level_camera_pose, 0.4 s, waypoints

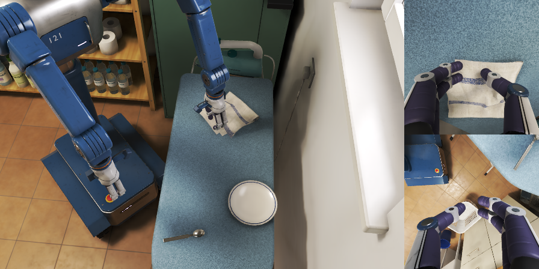R -259 1000 503, 0 100 0, 63 0 -77, 20, tips 0 -19 145, 12 18 146, -12 18 147. L 42 1147 848, 1 100 -2, -54 3 84, 30, tips 0 24 146, 12 -23 147, -12 -23 146. Camera 2063, 0 82 57, 100 0 0
R435750376500600500563500423020t500500500i500500500m500500500 L511787462501600498446503584030t500500500i500500500m500500500

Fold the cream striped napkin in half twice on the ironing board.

R435750376500600500563500423021t500499500i500499500 L511792462501600498446503584031m500500501
